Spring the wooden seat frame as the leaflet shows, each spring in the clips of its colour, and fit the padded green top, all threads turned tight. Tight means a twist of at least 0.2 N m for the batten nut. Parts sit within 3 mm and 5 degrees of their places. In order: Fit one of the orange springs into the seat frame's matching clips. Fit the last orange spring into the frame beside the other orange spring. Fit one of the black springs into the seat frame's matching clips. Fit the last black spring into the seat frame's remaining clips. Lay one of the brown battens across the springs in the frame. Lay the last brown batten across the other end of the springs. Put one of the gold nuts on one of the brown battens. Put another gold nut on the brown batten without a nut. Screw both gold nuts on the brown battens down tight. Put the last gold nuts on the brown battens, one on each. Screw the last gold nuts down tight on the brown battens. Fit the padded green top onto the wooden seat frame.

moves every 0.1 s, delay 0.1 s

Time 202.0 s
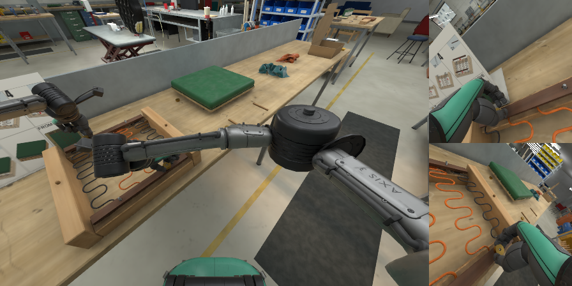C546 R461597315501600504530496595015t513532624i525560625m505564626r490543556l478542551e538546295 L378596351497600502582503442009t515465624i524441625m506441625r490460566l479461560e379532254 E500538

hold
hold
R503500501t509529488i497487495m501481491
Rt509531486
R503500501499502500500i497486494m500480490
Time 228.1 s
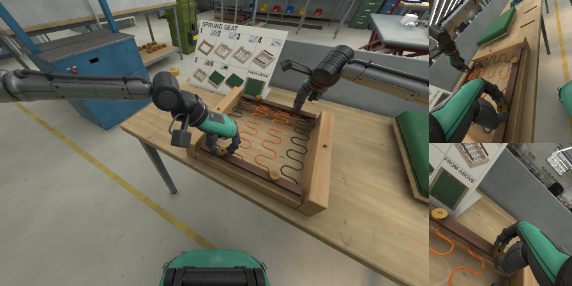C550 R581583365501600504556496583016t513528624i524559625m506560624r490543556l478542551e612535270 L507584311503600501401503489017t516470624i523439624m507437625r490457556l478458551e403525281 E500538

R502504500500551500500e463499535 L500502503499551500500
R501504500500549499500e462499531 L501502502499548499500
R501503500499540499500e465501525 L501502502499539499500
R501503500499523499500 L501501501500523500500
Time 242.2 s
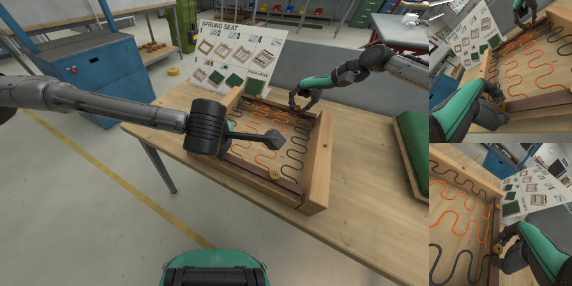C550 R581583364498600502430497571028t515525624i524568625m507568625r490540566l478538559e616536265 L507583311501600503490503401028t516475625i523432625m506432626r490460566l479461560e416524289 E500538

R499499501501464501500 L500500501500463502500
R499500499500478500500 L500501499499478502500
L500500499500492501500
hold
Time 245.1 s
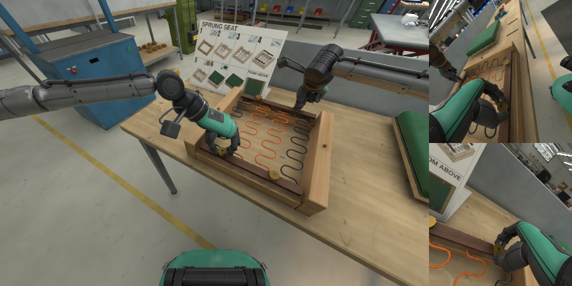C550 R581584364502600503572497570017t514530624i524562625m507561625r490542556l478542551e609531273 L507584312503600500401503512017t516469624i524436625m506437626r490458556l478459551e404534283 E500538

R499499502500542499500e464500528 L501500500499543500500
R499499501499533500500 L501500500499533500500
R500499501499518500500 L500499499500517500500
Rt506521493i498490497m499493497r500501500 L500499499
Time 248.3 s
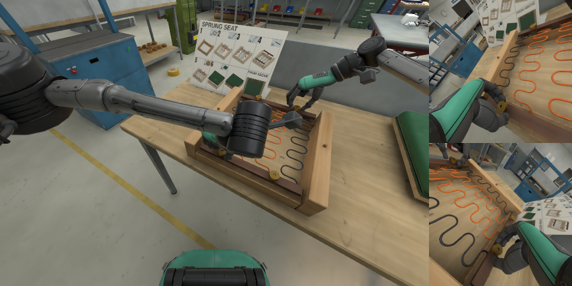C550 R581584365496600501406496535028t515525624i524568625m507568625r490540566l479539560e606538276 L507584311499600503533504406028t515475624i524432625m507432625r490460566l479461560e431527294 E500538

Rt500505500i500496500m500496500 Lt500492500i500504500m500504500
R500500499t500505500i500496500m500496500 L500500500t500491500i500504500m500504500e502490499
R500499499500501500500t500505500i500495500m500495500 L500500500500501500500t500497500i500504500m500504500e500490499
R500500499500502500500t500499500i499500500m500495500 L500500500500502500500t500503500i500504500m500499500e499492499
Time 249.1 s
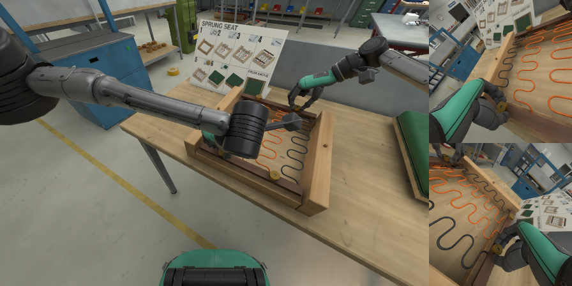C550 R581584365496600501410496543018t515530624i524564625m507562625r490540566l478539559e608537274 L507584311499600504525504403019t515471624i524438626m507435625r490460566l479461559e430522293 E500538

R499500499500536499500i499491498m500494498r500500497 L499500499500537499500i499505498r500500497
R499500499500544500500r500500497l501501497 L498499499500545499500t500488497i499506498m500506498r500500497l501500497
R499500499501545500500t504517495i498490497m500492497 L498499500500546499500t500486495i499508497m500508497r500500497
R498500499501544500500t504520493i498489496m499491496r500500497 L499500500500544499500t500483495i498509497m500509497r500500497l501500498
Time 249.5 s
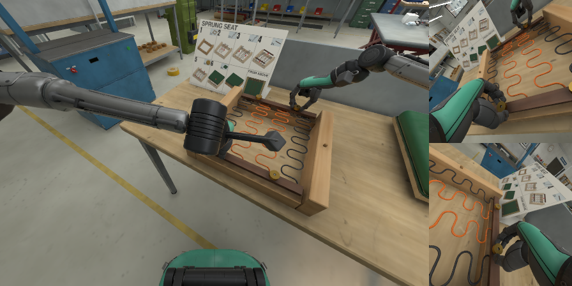C550 R581583364499600503451497587016t513532624i524564626m507562625r490540561l479540555e618534262 L507583311501600503463503407017t516469624i524438625m506436625r490460561l479461555e412523287 E500538

R498500499500543500500t505521493i498488496r500501497l500500498e503490495 L499500500500543499500t500481494i498510497m500510496r500499497l500500498
R499500500500543500500l500500498 L499500500500543499500t500480493l500500498
R499500500500542500500r500501497l500500498 L499500501500543499500r500499497l500499498
R499500501500541500500 L499500501500541499500
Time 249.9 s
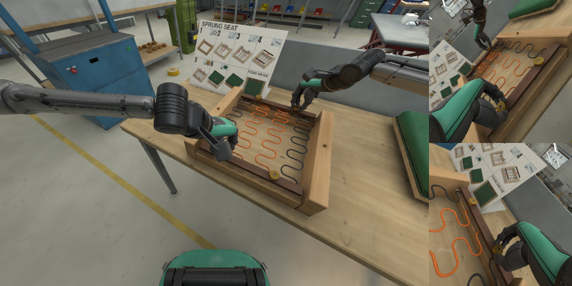C550 R581584364500600504503496600016t513532624i524563625m506562624r490541559l479540553e618532261 L507584311502600502420503440016t515469624i523438625m506436625r490460559l479461553e403525282 E500538

R499500501500540499500 L499499502500540499500
R499499501500540499500t506521493r500501499l500501499e481495525 L500499502500541499500r500499499l500499499e504524505
R499499502499541499500 L500500502500542499500e511533509
R499500502499544499500 L500500502499544500500
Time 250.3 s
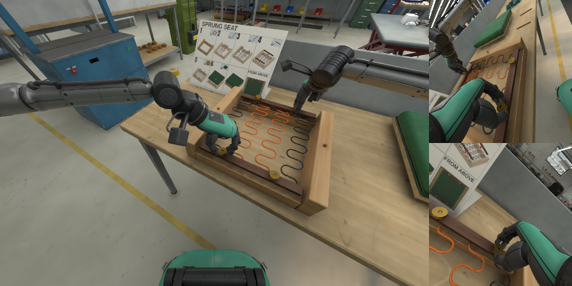C550 R581584364501600504557496582016t513532624i524563625m506562624r490542557l479541552e613531268 L507584311503600501400503495016t516469624i523439625m506436625r490459557l479460552e402530281 E500538

R499499502499547499500t507521493r499501499l500501499 L500500502499547500500r499499499l500499499
R500499503500544499500 L501500502499546499500
R500499503500539499500e466499525 L501500502499540499500
R500499502499526500500 L501499501500526500500
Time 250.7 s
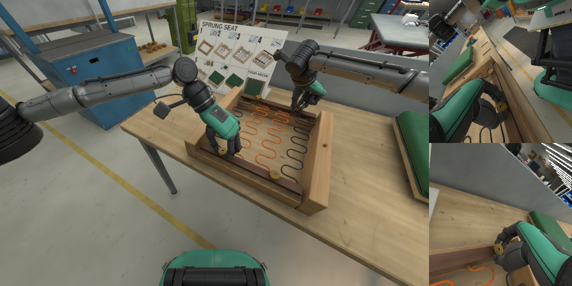C550 R580584365503600502596497526016t513531624i524563625m506561624r490543556l478542551e597531283 L507584311503600498421504561016t516469624i524438625m506436625r490458556l478459551e416540289 E500538

R500499501499512500500 L501499500500512501500
hold
hold
R500499502500499500500t505514496i498493498m500495498 L501500501499499500500t499487496i499506498m500507497r500499500
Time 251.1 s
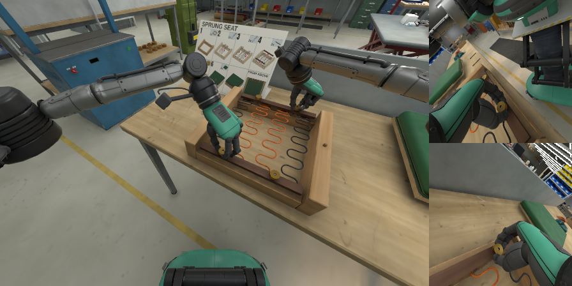C550 R580584365503600501599497516016t513531624i524563625m506561624r490543556l478542551e595531285 L507584312503600498428503569016t516469624i524438625m506436625r490458556l478459551e418540290 E500538

R500499503500497500500t501503499i500498499m500499499 L501500501500496500500t500497499i500501499m500502499r500499500
R500499502499489500500t500499500i500501500m500501500 L501499501500488500500t500501500i500499500m500499500r500501500
R500499501499479500500t500499500i500501500m500501500 L501500501500478500500t500501500i500499500m500499500r500501500e482495493
R500500500499466500500t501499500i500502500m500502500 L501500500500466500500t500501500i500498500m500498500
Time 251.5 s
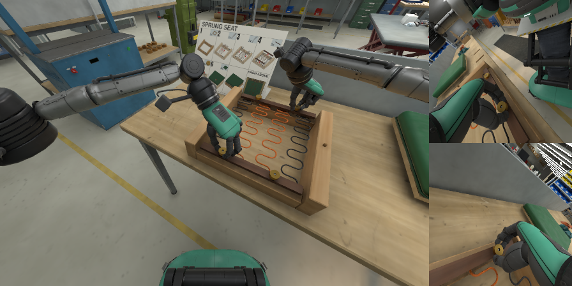C550 R580584365503600501596497527019t513529625i524564625m506563625r490543556l478542551e596530284 L507584312503600498420504560020t516471624i524437625m506435625r490458556l478459551e417540289 E500538

R500500499500456500500t501498500i500503500m500502500 L500500499500456501500t500502500i500498500m500497500
R500499498500453500500t500497500i500504500m500504500e534499468 L500499498500452500500t500503500i499497500m500497500e470483482
R501500498500454500500 L500499498500453500500m500499500
R501500499500456501500t500498500i500501500m500501500 L501499498500455499500t500502500i500498500r500500501l500501501
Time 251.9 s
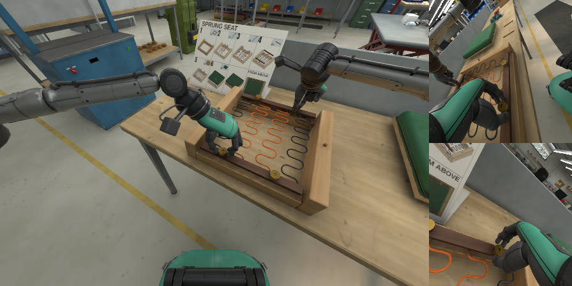C550 R580584365503600503563496578026t514526625i524568625m506566625r490543556l478542551e609530274 L507584312503600500400503502025t515473624i523434625m506432625r490458556l478459551e405535283 E500538

R501501499500458501500m501500500r500498503l500499501 L501500498500457500500r500502503l500501503
R501500500500458501500t501500500m501500500r500498506l501498505 L501499499500458500500r500501506e500494500
R501499500500458501500r500499505l500498504 L501499500500457500500m500499500r500501504l501501506
R502500500500458501500m500501501r500500503l501499506 L501500500500456500500r500500503
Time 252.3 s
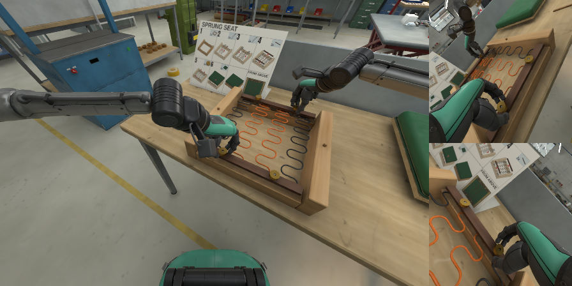C550 R580584365500600503505497600027t514525625i524568625m506567625r490541560l478540554e617532263 L507584311502600502418503443027t515474624i524432625m506432625r490460560l478460553e401529281 E500538

R502500500500457501500t501500500r500500502 L501499501500455500500r500500502l500500503
R502499501500457501500r500500502l501500504e496504507 L501499501500455500500r500500502l500500502e533497519
R501499501500456501500r500500502l500500502 L501500501500454501500r500500502
R501499501500454500500r500500502 L500500501500453502500r500500502
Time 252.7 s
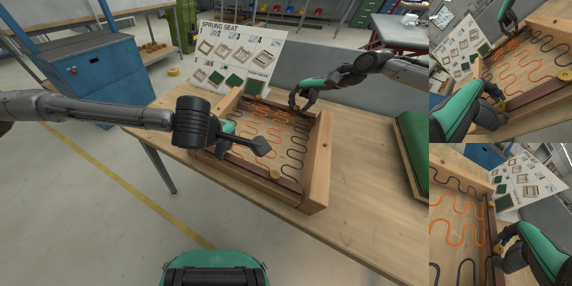C550 R581584365498600502440497580028t515525625i524568625m506568626r490541563l479539559e616534264 L507584311502600503477503403027t515474624i524432625m506431625r490460563l478460558e414529288 E500538

R501500501501456501500r500500502 L501499501500455501500r500500502l501500501e547501517
R500499501501461501500 L501500501500460501500r500500502e543491512
R499499500500474500500r500500502 L500500500500473502500e530487507
R499499499500489500500
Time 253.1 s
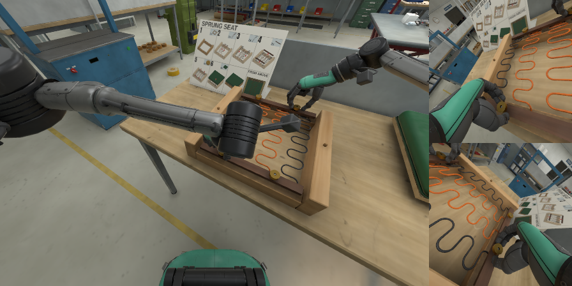C550 R581584365496600502408496540028t515525625i524568625m506568626r490541565l478539559e608537273 L508584311500600504528504404027t515474624i524432625m506431625r490460566l479460559e428528293 E500538

hold
L500499499
R500500500 L500499500500500500500
L500500500
Rt500505500i500496500m500495500 Lt500497500i500504500m500504500
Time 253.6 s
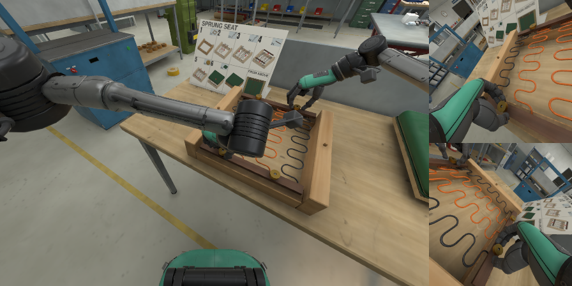C550 R581583365496600502407496536028t515525625i524568625m506568626r490541566l478539559e606537276 L508583311499600504533504406027t515474624i524432625m506431625r490460566l479460559e431526294 E500538

Rt500506500i500495500m500494500 Lt500495500i500505500m500505500e502494499
R500500501t500506500m500494500 Li500505500
Rt500505500i499500500m500499500 L501499499500501500500t500496500i500505500m501500500e501491499
R500500500500501499500t500506498i499497499m500497498r500500499 Lt500499499i500501499m500502499e501490499
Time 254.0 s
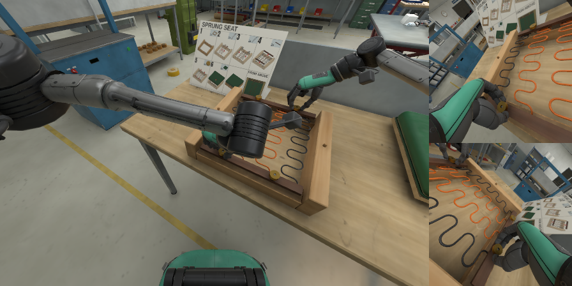C550 R581584365496600502407496536020t515529625i524565626m506563626r490541566l478539559e606537276 L508584312499600504533504406020t515471624i524436626m506434626r490460566l479460559e432525294 E500538

R500500500500503499500t501514495i498493498m500494497r500500497l501500498 L501499500500503500500t500491497i499505498m500506497r500500498l500500499
R500500500500507500500t502521492i498488496m499490495 L500500500500507500500t501486495i498507497m499510496r500500497l500500497
R500499499500514500500r500500497l501501497 L499500499500515500500t501487496m499509497
R500499499500524500500r500500497 L499499499500524499500t501488497r500500497
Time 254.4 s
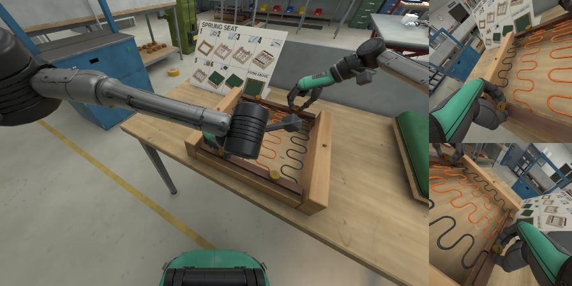C550 R581584365497600502410497543016t515531624i524564625m506562624r490541564l479539557e607537275 L508584312499600504525504403017t516468623i523438625m506435625r490460564l479460557e431523293 E500538

R500499499500536500500m500492497l501500498 L499499499499536499500m500507498r500500497l501499498
R499499499500544500500r500500497l500500498e523489471 L499499499500544500500t500487496i499507498m500507497l501499498
R499499499501545500500t503517494i499490497m500494498l500500498 L499499499500546500500t500484495i499508498m500509497r500500497l501499498
R499500499501543500500t503520493i498488496m500492497r500501497l500500498 L499500499500544499500t500482494i499509497m500510496l500500498
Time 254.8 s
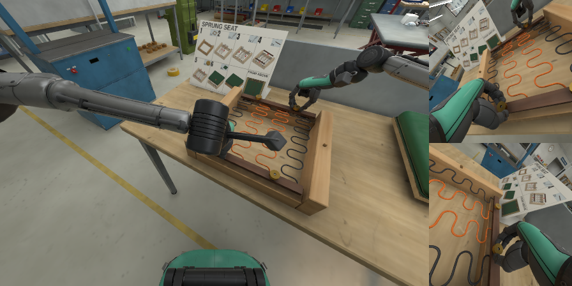C550 R581584365499600503444497583016t514532624i524564625m506561624r490540561l479540555e616534265 L508584311500600503472503404017t517468624i523438625m506436625r490460561l479460555e417522289 E500538

R499500500500543501500i498489497r500501497l500501498 L499499500500543499500r500499497l500500498
R499500500500543501500l500501498 L498500500500543499500l500500498
R499499500500542500500t505520493r500501498l500501498 L499500500500542499500t499482494r500499498l500499498e482500488
R499499501500541499500 L499499501500541499500
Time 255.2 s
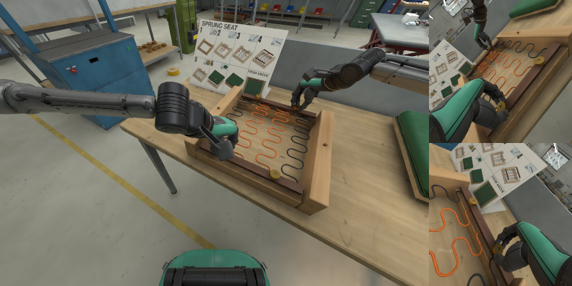C550 R581584365499600504502496600016t513532624i524564625m506561625r490541558l478541552e618531261 L507584311502600502421503439016t516468624i523439625m506436625r490459558l479459552e403525282 E500538

R499500501500540499500 L499499501500540499500
R499500501500540500500r500501499e481495525 L499500501500540499500i499508498r500499499
R499499502499541500500 L499500502500541499500e510525509
R499499502499544500500 L500500502500544500500
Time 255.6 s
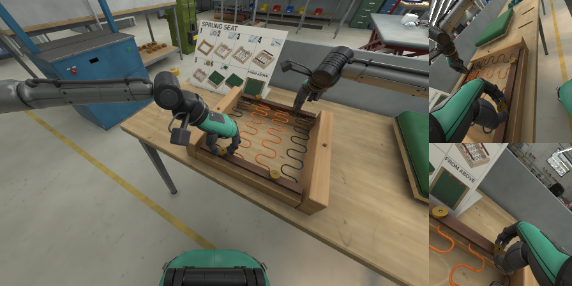C550 R581584365501600504556496583016t513531624i524564625m506561625r490542556l478541551e613529269 L507584311503600501400503493016t516468624i523439625m506436625r490459556l478458551e402528281 E500538

R500499502499547499500 L500500502500547500500r499498499
R500499502499545499500 L500500502500545500500
R500499502499539500500 L500500502499540499500e532508515
R500499501499526500500 L501500501499527500500
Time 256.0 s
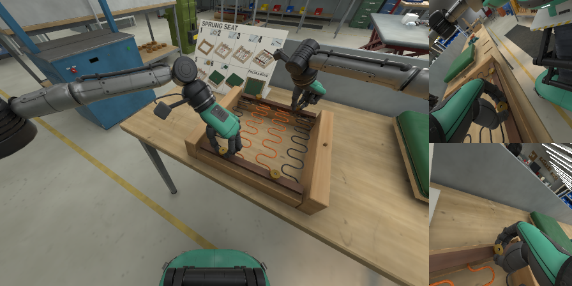C550 R581584365503600502594496534016t512531624i523563625m506561625r490543556l478541551e600529281 L507584312503600498416504554016t516468624i524439625m506436625r490457556l478458551e412537287 E500538

R500499501499512500500t507521493m500493498
R500499500
hold
Rt506519494i499491497m500493497 Lt498484495i499507498m500509497
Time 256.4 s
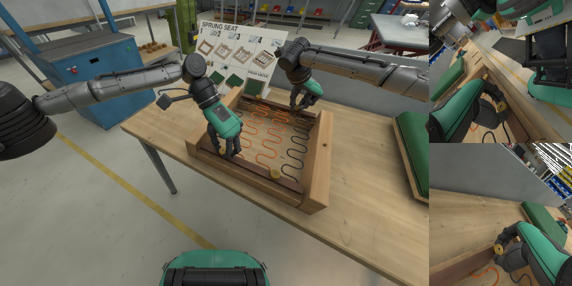C550 R581584365503600501598496518016t513531624i523563625m506561625r490543556l478541551e594530285 L507584312503600497426504567016t516468624i524439625m506436625r490457556l478458551e418538290 E500538

R500499501t503509498i499496499m500497499 Lt499493498i499503499m500504499
R500499502500499500500t499500500i500501500m500501500 L500499501501499500500t500501500i500499500m500499500
R500499502500491500500t500499500 L500499501500491500500
R500499501499482500500t500499500i500502500m500502500 L500500500500481500500t500501500i500498500m500498500
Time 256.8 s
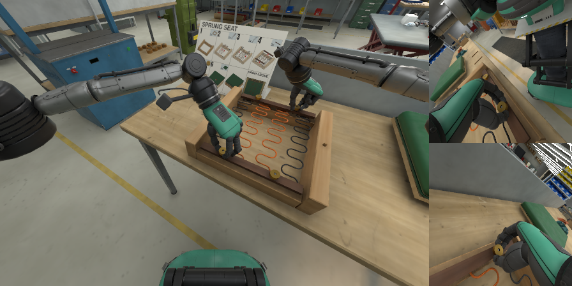C550 R581584366504600502597496523020t512528624i523564625m506563625r490543556l478541551e595530284 L507584312503600498422504563020t517470624i524437625m506434625r490457556l478458551e417538289 E500538

R500500499499470501500t501499500i500503500m500502500e525495482 L500500500500469501500t500502500i500498500m500498500
R500500499499459501500t501498500i500504500m500504500 L500500499500459501500t500503500i500497500m500497500e469487484
R501500498500455500500t501498499i500502500 L500499498501454500500
R501500498500455500500t500498499 L500499498501455500500t500501500m500500499
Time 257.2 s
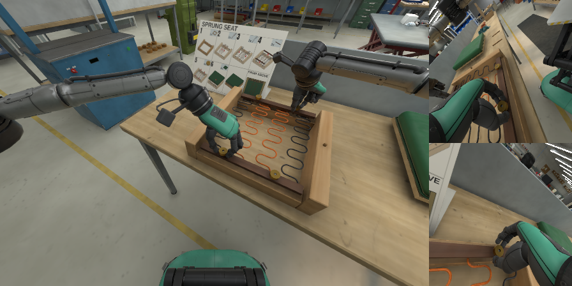C550 R581584366503600503572496569026t513526624i524567625m506566625r490543556l478541551e607529275 L507584312503600500401503513025t517473624i524434625m506432625r490457556l478458551e405533284 E500538

R501500498500457501500 L501499498500457499500t499501500i500498500r500501502l500501503
R501500499499459501500t501500500m500501500r500498502l500499502 L501499498499459499500r500502506
R501501499500460500500i500501500r500498506l501498505e515500480 L501500499499460500500t499501500m500500501r500502504l501502506
R500500500500459501500r500500505l500499504 L501500500500458500500m500499501r500501506
